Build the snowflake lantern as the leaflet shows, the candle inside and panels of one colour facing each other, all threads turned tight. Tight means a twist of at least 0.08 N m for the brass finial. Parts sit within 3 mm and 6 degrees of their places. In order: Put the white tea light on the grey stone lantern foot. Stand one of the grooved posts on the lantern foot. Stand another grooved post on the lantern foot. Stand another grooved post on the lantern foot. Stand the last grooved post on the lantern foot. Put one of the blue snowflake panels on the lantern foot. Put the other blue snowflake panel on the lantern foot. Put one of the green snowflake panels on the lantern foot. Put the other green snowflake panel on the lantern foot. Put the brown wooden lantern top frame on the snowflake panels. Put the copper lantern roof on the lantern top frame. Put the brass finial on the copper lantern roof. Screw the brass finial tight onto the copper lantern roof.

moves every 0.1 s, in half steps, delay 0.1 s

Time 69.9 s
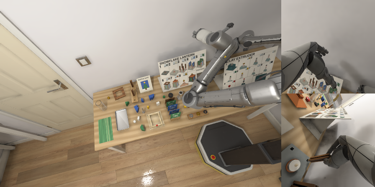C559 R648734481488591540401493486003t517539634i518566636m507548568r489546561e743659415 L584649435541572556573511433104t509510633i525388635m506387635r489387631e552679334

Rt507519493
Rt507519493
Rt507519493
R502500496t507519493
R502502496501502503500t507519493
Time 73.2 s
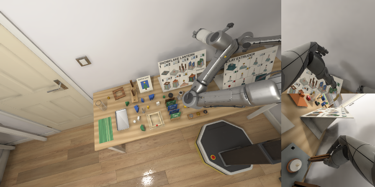C559 R648736481488590541401493486003t517538634i518566635m507548568r489546561e742660414 L584649435541572556573511433104t509510633i525388635m506387635r489387631e552679334

Rt508519493
R502498496t508519493
Rt508519493
Rt508519493
Rt508519493
Rt508519493
Rt508519493
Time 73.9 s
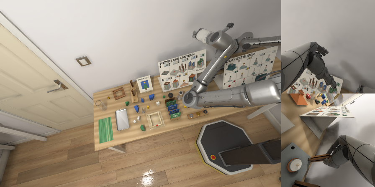C559 R648736481490590542401494488003t517538634i518566635m507548568r489546561e742660414 L584649435541572556573511433104t509510633i525388635m506387635r489387631e552679334

Rt508519493
Rt509519493
Rt509519493
R502498496498500499500t509519493
Rt509519493
Rt509519493
R501498498t509519493
Rt509519493
Rt509519493
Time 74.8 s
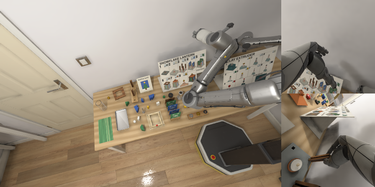C559 R648736481490591541401495488003t517538634i518566635m507548568r489546561e742660414 L584649435541572556573511433104t509510633i525388635m506387635r489387631e552679334

Rt509519493
Rt509519493
Rt509519493
Rt509519493
R502500496t509519493
Rt509519493
R502500496t509519493
R501500498t509519493
R501502498t509519493
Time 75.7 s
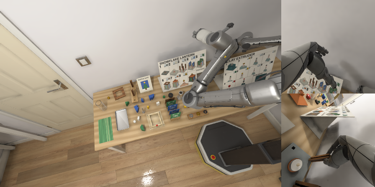C559 R648737481490591541401495488003t517538634i518566635m507548568r489546561e742660414 L584649435541572556573511433104t509510633i525388635m506387635r489387631e552679334

R501502498t509519493
R502502496t509519493
Rt509519493
Rt509519493
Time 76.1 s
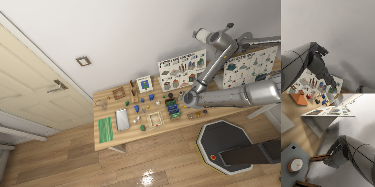C559 R648737481490591541401495488003t517538634i518566635m507548568r489546561e742660414 L584649435541572556573511433104t509510633i525388635m507387635r489387631e552679334

R500498496t509519493
Rt509519493
Rt509519493
R501498498t509519493
R501502498t510519493
R502508496t510519493
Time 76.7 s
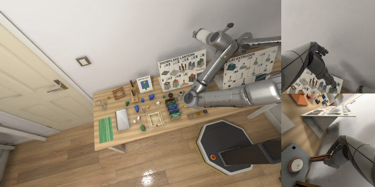C559 R648738481490591541401495488003t517538634i518566635m507548568r489546561e741661414 L584649435541572556573511433104t509510633i525388635m506387635r489387631e552679334

R502510496t510519493
R502510496t510519493
Rt510519493
Rt510519493
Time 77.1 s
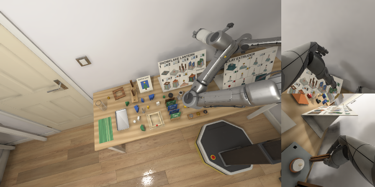C559 R648740481490591541401494488003t517538634i518566635m507548568r489546561e740661413 L584649435541572556573511433104t509510633i525388635m507387635r489387631e552679334

Rt510519493
R501500498t510519493
Rt508515495i502483494
Rt503506498i500493498
Rt500499500i500501500
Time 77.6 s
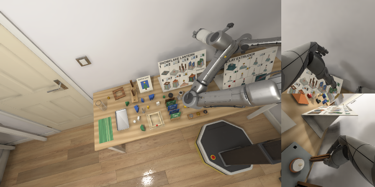C559 R648740481490591541401495488003t516538634i517566635m507548568r489546561e740661413 L584649435541572556573511433104t509510633i525388635m507387635r489387631e552679334

hold
Ri501501500
Rt500499500
Rt500498500i500502500
